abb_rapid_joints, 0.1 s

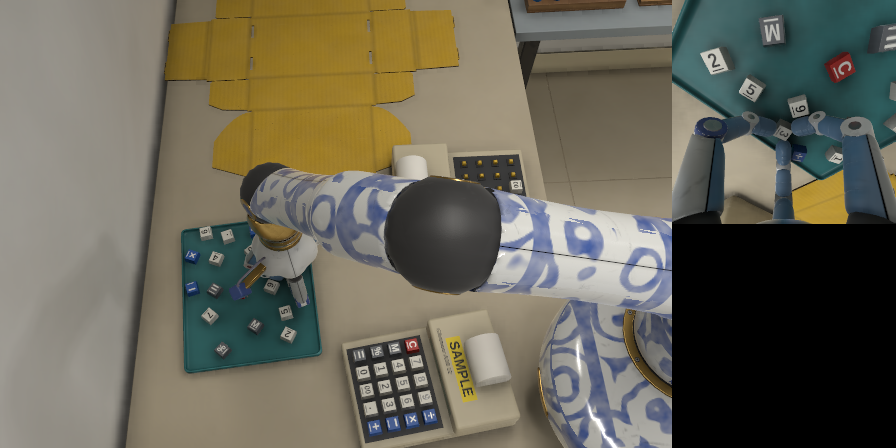R joints -3 64 -35 88 48 44 18, 544 -182 10, 0 0 -100, 32 -95 0, 20, tips 0 -18 133, 16 9 133, -16 9 133. Torso joints 593. Base. Camera 453 251 974, 2 -48 -88, -100 4 -4
MoveAbsJ [-3.1,63.7,-35.5,88.1,47.9,44.4,18.4], vmax, fine, tool0;
g_MoveTo 20.2;
Set_thumb [0.0,-18.0,132.5];
Set_index [15.8,8.7,132.8];
Set_middle [-16.2,8.6,132.5];
Set_torso [592.8];
Set_base [0.0,0.0,0.0];

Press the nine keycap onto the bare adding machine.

g_MoveTo 24.6;
Set_thumb [0.0,-20.4,132.5];
Set_index [17.3,9.5,132.8];
Set_middle [-17.7,9.5,132.5];
